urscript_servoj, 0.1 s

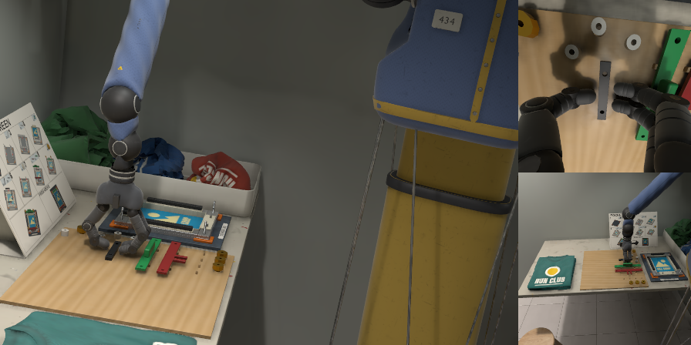R joints 35 85 -82 102 -44 -13 -8, 409 -688 16, 0 0 -100, -33 94 0, 25, tips 0 -25 159, 15 23 160, -15 23 160. Torso joints 945. Camera 2032 233 803, -90 -33 -28, -38 91 15
servoj([0.6168, 1.4797, -1.4345, 1.7740, -0.7755, -0.2234, -0.1413])
rq_move(213)
set_thumb([0.000, -0.025, 0.159])
set_index([0.015, 0.023, 0.160])
set_middle([-0.015, 0.023, 0.160])
set_torso([0.945])

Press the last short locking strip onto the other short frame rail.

servoj([0.6168, 1.4788, -1.4343, 1.7739, -0.7754, -0.2242, -0.1407])
rq_move(230)
set_thumb([0.000, -0.020, 0.159])
set_index([0.015, 0.018, 0.160])
set_middle([-0.015, 0.018, 0.160])
